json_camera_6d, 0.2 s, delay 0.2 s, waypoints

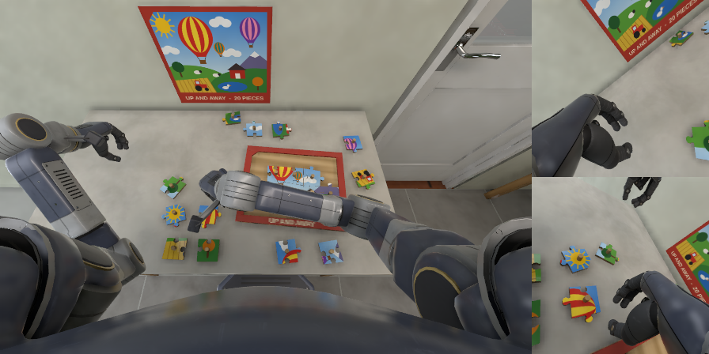R -139 64 608, 0 47 88, -72 -61 33, 26, tips 15 26 124, 24 67 126, 6 67 125, -10 40 66, -21 39 60. L -425 -73 604, 0 47 88, 0 88 -47, 26, tips 15 -26 124, 24 -68 125, 6 -67 125, -10 -40 66, -21 -40 59. Base. Head 0 62. Camera 636, 0 -47 -88
{"right": {"position": [-0.139, 0.064, 0.608], "rotation": [-0.693, 0.637, -0.338, -0.721, -0.611, 0.328], "gripper": 0.026, "thumb": [0.015, 0.026, 0.124], "index": [0.024, 0.067, 0.126], "middle": [0.006, 0.067, 0.125], "ring": [-0.010, 0.040, 0.066], "little": [-0.021, 0.039, 0.060]}, "left": {"position": [-0.425, -0.073, 0.604], "rotation": [1.000, 0.003, -0.003, -0.004, 0.883, -0.470], "gripper": 0.026, "thumb": [0.015, -0.026, 0.124], "index": [0.024, -0.068, 0.125], "middle": [0.006, -0.067, 0.125], "ring": [-0.010, -0.040, 0.066], "little": [-0.021, -0.040, 0.059]}, "base": [0.000, 0.000, 0.000], "head": [0.001, 1.082]}

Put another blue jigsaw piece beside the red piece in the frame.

{"right": {"position": [-0.171, 0.089, 0.610], "rotation": [-0.658, 0.664, -0.356, -0.753, -0.582, 0.306], "gripper": 0.026, "thumb": [0.015, 0.027, 0.124], "index": [0.024, 0.067, 0.126], "middle": [0.006, 0.068, 0.125], "ring": [-0.010, 0.040, 0.066], "little": [-0.021, 0.039, 0.059]}, "left": {"position": [-0.426, -0.073, 0.604], "rotation": [1.000, 0.007, -0.001, -0.007, 0.883, -0.469], "gripper": 0.026, "thumb": [0.015, -0.027, 0.124], "index": [0.024, -0.068, 0.125], "middle": [0.006, -0.067, 0.125], "ring": [-0.010, -0.040, 0.066], "little": [-0.021, -0.040, 0.060]}, "base": [0.000, 0.000, 0.000], "head": [0.001, 1.081]}
